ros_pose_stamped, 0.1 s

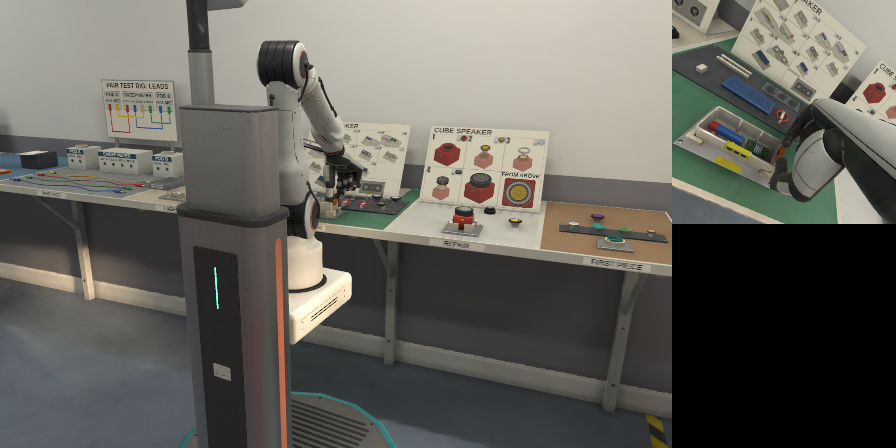R 516 120 53, 2 6 -100, 100 6 2, 11, tips 24 42 155, 25 86 157, 9 63 94, -14 59 85, -30 58 76. Base. Camera -1022 -698 493, 85 45 -29, 47 -88 0
pose: {position: {x: 0.5161, y: 0.1199, z: 0.0532}, orientation: {x: -0.685, y: -0.728, z: -0.029, w: 0.014}}
gripper: {position: 0.0113}
thumb: {thumb_x: 0.0243, thumb_y: 0.0419, thumb_z: 0.1547}
index: {index_x: 0.0253, index_y: 0.0861, index_z: 0.1575}
middle: {middle_x: 0.0090, middle_y: 0.0628, middle_z: 0.0945}
ring: {ring_x: -0.0139, ring_y: 0.0594, ring_z: 0.0845}
little: {little_x: -0.0302, little_y: 0.0579, little_z: 0.0764}
base: {forward: 0.0000, left: 0.0000, turn_left: 0.000}

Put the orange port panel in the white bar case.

pose: {position: {x: 0.5154, y: 0.1197, z: 0.0506}, orientation: {x: -0.685, y: -0.728, z: -0.029, w: 0.014}}
gripper: {position: 0.0000}
thumb: {thumb_x: 0.0246, thumb_y: 0.0461, thumb_z: 0.1533}
index: {index_x: 0.0254, index_y: 0.0817, index_z: 0.1559}
middle: {middle_x: 0.0090, middle_y: 0.0628, middle_z: 0.0946}
ring: {ring_x: -0.0140, ring_y: 0.0593, ring_z: 0.0845}
little: {little_x: -0.0299, little_y: 0.0580, little_z: 0.0760}
base: {forward: 0.0001, left: 0.0001, turn_left: 0.000}
